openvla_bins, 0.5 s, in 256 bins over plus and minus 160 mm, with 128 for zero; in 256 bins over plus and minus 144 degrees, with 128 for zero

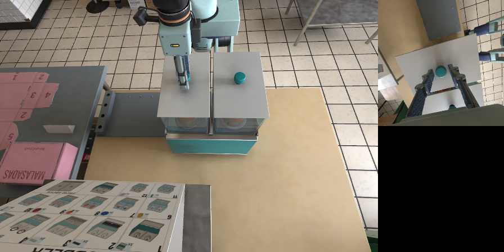R -13 -146 523, 8 40 91, 6 -92 40, 46. Base. Camera 780, -7 -41 -91

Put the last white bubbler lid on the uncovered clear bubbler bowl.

125 72 84 128 128 128 86 128 128 128
